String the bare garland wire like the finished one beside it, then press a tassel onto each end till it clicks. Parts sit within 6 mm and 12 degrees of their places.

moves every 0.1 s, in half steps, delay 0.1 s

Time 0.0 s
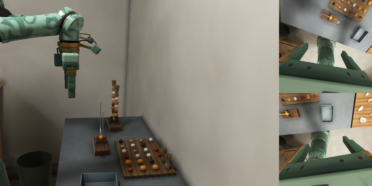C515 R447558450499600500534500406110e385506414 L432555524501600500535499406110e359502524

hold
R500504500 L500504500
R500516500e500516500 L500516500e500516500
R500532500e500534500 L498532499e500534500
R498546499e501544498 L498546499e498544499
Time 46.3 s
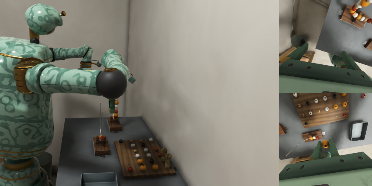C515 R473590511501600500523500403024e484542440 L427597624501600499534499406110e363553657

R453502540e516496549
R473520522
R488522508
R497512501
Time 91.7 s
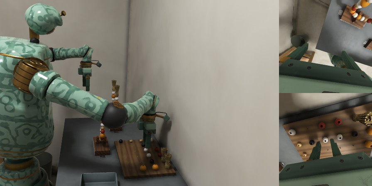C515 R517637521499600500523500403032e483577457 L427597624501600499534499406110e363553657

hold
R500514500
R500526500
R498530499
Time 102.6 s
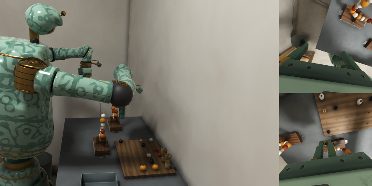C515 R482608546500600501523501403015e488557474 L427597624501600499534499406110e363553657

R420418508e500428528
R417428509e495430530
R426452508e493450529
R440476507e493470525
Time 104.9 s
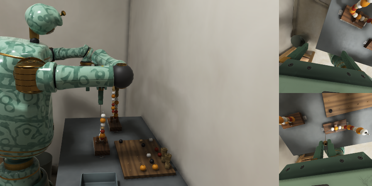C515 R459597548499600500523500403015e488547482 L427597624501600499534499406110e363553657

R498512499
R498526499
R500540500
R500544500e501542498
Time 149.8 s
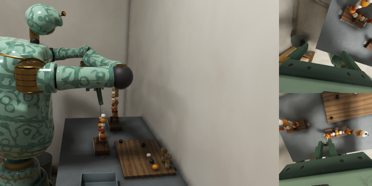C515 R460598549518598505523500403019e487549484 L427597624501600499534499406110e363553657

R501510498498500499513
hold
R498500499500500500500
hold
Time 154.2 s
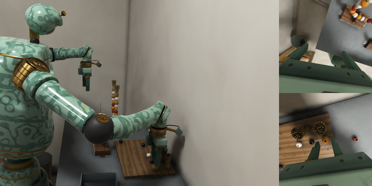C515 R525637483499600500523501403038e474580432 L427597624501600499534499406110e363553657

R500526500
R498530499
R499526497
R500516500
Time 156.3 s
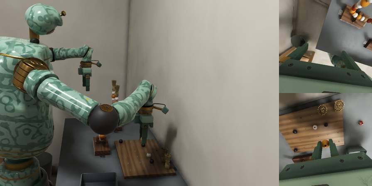C515 R508616500500600500523500403024e479570434 L427597624501600499534499406110e363553657

R428438571e528466545
R426442572e528466551
R426446572e527460559
R423446574e525454565
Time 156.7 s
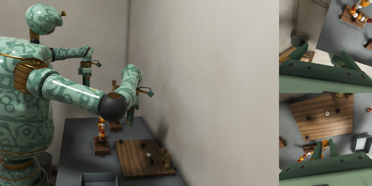C515 R493604515499600500523500403024e485562444 L427597624501600499534499406110e363553657

R422448575e522452572
R422452575e518454582
R422456575e512454586
R422462577e507456590
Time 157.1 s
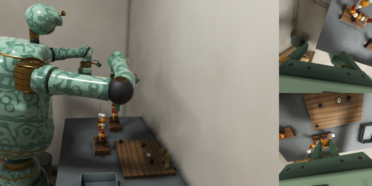C515 R477594531499600500523500403024e489552461 L427597624501600499534499406110e363553657

R422468577e499460594
R426480571e493474587
R437494560e489486575
R459512540e492506548
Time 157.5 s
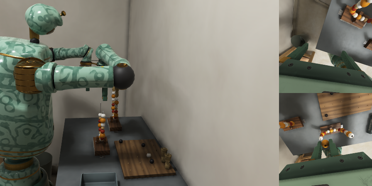C515 R462590546499600499523500403024e488546479 L427597624501600499534499406110e363553657

R480520520e497518525
R493516506
hold
hold
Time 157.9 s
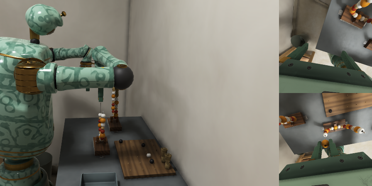C515 R459593549499600500523500403024e488548483 L427597624501600499534499406110e363553657

hold
R501500498
R501504498
R499508497
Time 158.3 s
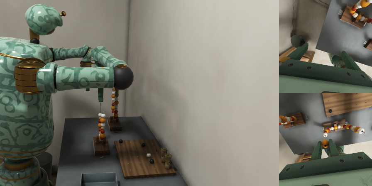C515 R459593548499600500523500403024e488549482 L427597624501600499534499406110e363553657

R498510499
R498512499
R498512499
R500510500
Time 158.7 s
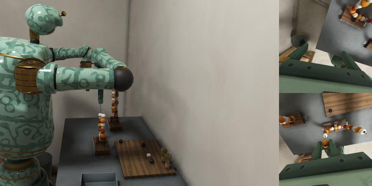C515 R459596548499600500523500403024e488550482 L427597624501600499534499406110e363553658

R500506500
hold
hold
hold
R499510497
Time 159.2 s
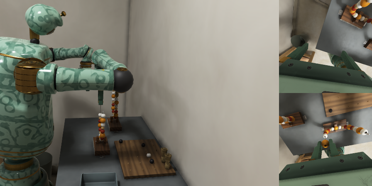C515 R459597548499600500523500403024e488551482 L427597624501600499534499406110e363553657

R498518499
R500518500
R500512500500500500513
hold
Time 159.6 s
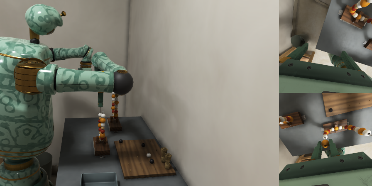C515 R459600548499600500523500403024e488554482 L427597624501600499534499406110e363553657

hold
hold
R498496499500500500496
R498482499
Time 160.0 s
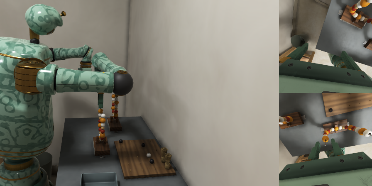C515 R459600548499600500523500403034e488554482 L427597624501600499534499406110e363553657

R501466498e500476500
R512462490e502476490
R529468481e505482474
R554490465e508502452
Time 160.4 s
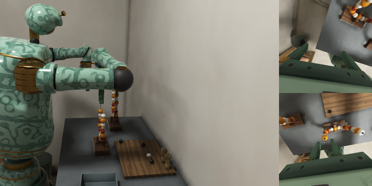C515 R462593546499600500523500403033e488549479 L427597624501600499534499406110e363553657

R575512449e506522432
R587530441e503538424
R587540441e499546429
R588544443e495548434
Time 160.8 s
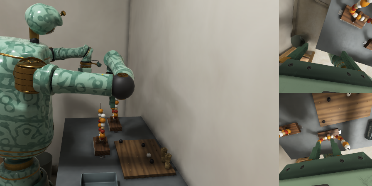C515 R479598535498600500523501403033e489556464 L427597624501600499534499406110e363553657

R586548443e490548441
R584552442e486550448
R583556446
R582560448499500497500
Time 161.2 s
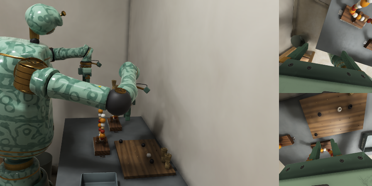C515 R497610523498600500523501403033e486567453 L427597624501600499534499406110e363553657

R579564449
R574568451
R568572455
R557574462
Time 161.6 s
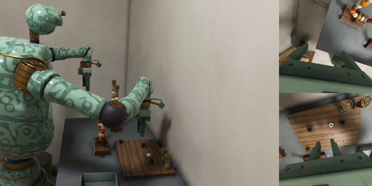C515 R513624513498600500523500403033e482576448 L427597624501600499534499406110e363553657

R545572472e482544502
R527556485e485536505
R510538495
R502518501
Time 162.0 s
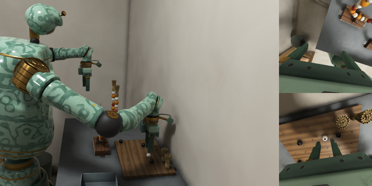C515 R520637508499600500523500403033e480583449 L427597624501600499534499406110e363553657

hold
hold
hold
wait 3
R499514502
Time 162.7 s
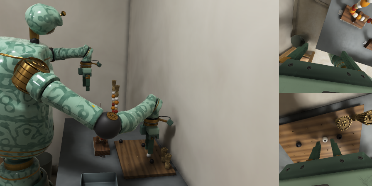C515 R520637508499600500523500403033e479583449 L427597624501600499534499406110e363553657

R499526502
R500530500
R500524500
R500516500
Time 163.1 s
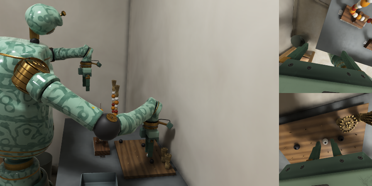C515 R520642509499600500523500403033e478586450 L427597624501600499534499406110e363553657

R498508499
hold
hold
R500498500
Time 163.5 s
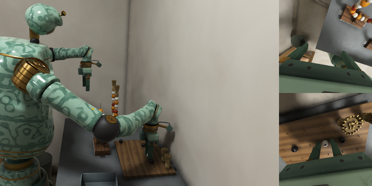C515 R520644509499600500523500403033e478586450 L427597624501600499534499406110e363553657

R500498500500500500467
hold
hold
hold
R500490500
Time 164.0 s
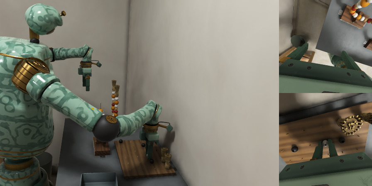C515 R520644509499600500523500403019e478586450 L427597624501600499534499406110e363553657

R497474501
R486452508
R470430518
R455418530
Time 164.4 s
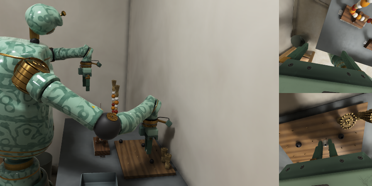C515 R517635511500600500523500403019e480582448 L427597624501600499534499406110e363553657

R441418538
R432422543
R427424545
R426428549
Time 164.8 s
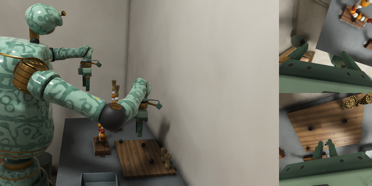C515 R504618519500600500523500403019e484573450 L427597624501600499534499406110e363553657

R423430550
R423434550e517454539
R421436551
R418438552
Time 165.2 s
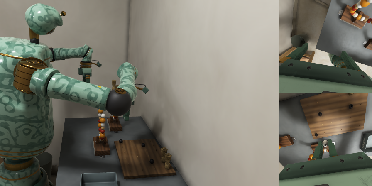C515 R488604530500600500523500403019e488562459 L427597624501600499534499406110e363553657

R418440552
R417444554
R415450555e499452570
R421462551e494466566
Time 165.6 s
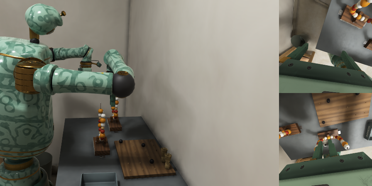C515 R470592541500600499523499403019e489550473 L427597624501600499534499406110e363553657

R430480544
R449500532
R472516517
R489518507
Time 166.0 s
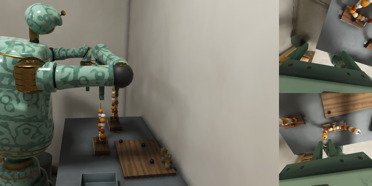C515 R459591548500600499523499403019e487547482 L427597624501600499534499406110e363553657

hold
hold
hold
R500502500
R500508500
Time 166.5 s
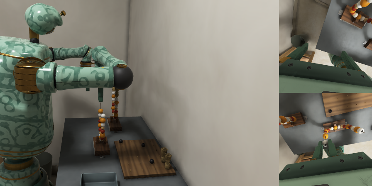C515 R459593548499600500523500403019e487548483 L427597624501600499534499406110e363553657

R498510499
R498510499
R498512499
R500512500
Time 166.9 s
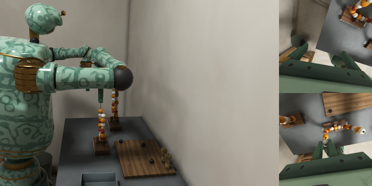C515 R459595549499600500523500403019e487550483 L427597624501600499534499406110e363553657

R500508500
hold
hold
hold
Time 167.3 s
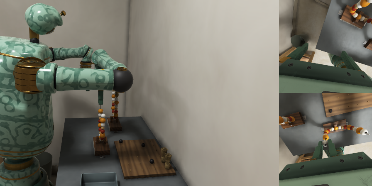C515 R459597549499600500523500403019e487551483 L427597624501600499534499406110e363553657

R499508497
R499514497
R498514499e501522498
R500508500502500501513e501518498
R500504500
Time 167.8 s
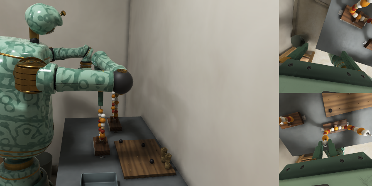C515 R459599548499600500523500403021e487554482 L427597624501600499534499406110e363553657

hold
hold
R498496499500502500507
R500482500
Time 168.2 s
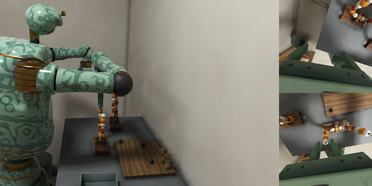C515 R459599548499600500523501403039e487554482 L427597624501600499534499406110e363553657

R503468497
R515464489501498498500
R532472478
R557488464500500496500e508502452
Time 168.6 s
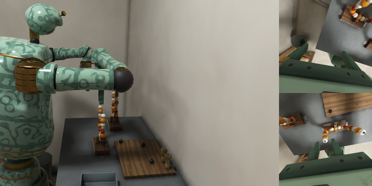C515 R461594547500600501523501403039e488549479 L427597624501600499534499406110e363553657

R577502448e508518434
R588516441500500494500e505530425
R591522440502500494500e499534425
R591526440500500494500e495538430
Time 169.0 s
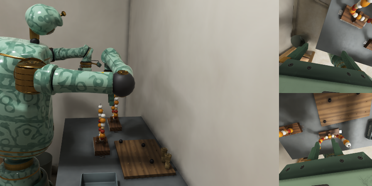C515 R478595536503600501523501403039e489555464 L427597624501600499534499406110e363553657

R589530440501500492500
R588534441501500492500
R590534444501500492500
R588534443501500492500
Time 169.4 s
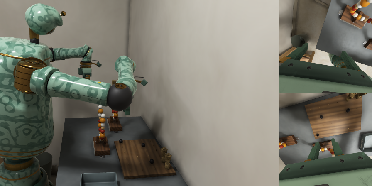C515 R497602524507600502523501403039e487563451 L427597624501600499534499406110e363553657

R588536443501500492500e483544461
R588540443e482544470
R587544445500502494500e481540476
R584544446
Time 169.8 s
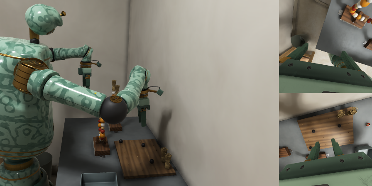C515 R516610512511599503523500403039e483571444 L427597624501600499534499406110e363553657

R580548447502500494500
R571550454
R559548462501500496500
R538538478
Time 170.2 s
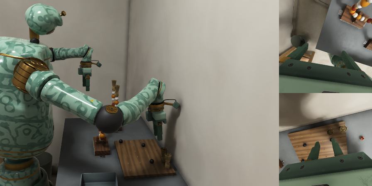C515 R532620501513599504523501403039e480577443 L427597624501600499534499406110e363553657

R521528489
R507516498
hold
hold
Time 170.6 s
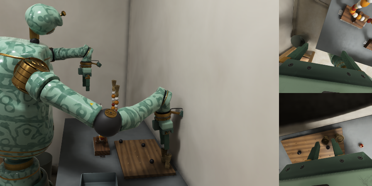C515 R536626499514599504523501403039e480579443 L427597624501600499534499406110e363553657

hold
hold
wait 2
R500518500
R500536500
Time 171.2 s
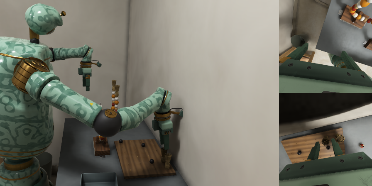C515 R536626499514599504523501403039e480579443 L427597624501600499534499406110e363553657

R500542500
R500534500
R498522499
R498508499
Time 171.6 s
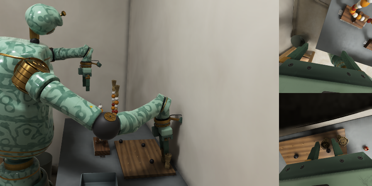C515 R536634499514599504523501403039e478583444 L427597624501600499534499406110e363553657

hold
hold
R500500500498500499461
hold
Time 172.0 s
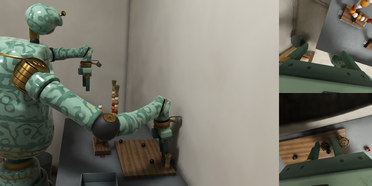C515 R536635499514599504523500403028e478583444 L427597624501600499534499406110e363553657

hold
hold
R498496499
R498480499
R495460502
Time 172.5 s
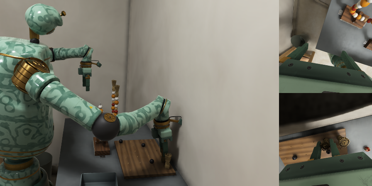C515 R536633499515599503523500403027e479582444 L427597624501600499534499406110e363553657

R480436514
R459422525
R441418538
R430422544
